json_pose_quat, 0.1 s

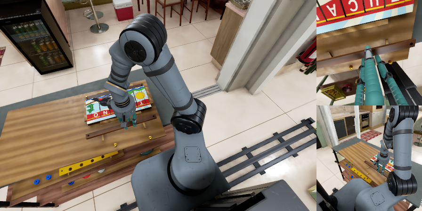R 397 136 72, 0 1 -100, 44 -90 -1, 37. Base. Camera 5 141 766, 52 -22 -82, -39 -92 0
{"arm": {"position": [0.397, 0.136, 0.072], "rotation": [0.003, -0.974, -0.225, -0.002], "gripper": 0.037}, "base": [0.000, 0.000, 0.000]}

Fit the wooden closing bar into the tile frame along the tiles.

{"arm": {"position": [0.442, 0.132, 0.082], "rotation": [0.003, -0.975, -0.221, -0.003], "gripper": 0.028}}
